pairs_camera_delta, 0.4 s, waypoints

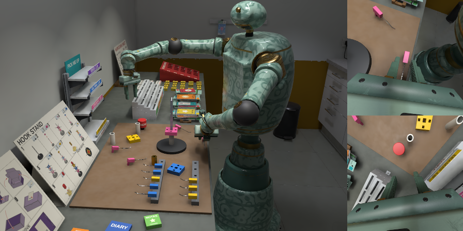R -235 -107 1726, 4 94 34, -72 26 -64, 45. L 153 111 1569, -2 38 93, 100 0 3, 30. Base. Camera 1549, 0 -92 -38

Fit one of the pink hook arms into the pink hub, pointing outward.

R: position x=+0 y=+0 z=+0 | L: position x=+0 y=+8 z=+19 rotation rx=+0.0 ry=-0.1 rz=+0.1 | base forward=+0 left=+0 turn_left=+0.0
